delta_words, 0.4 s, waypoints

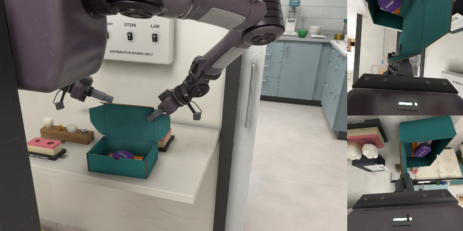R -73 416 1024, -74 64 21, -25 2 -97, 3. L -215 353 1029, 91 41 9, -9 -1 100, 0. Base. Camera 582, 1 37 93, 100 -2 0

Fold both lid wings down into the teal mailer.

R right 2 up 1 away 4 tipnear 1 cw 2 close 3 L left 3 down 38 near 5 tipnear 1 tipleft 1 open 1 B500500500
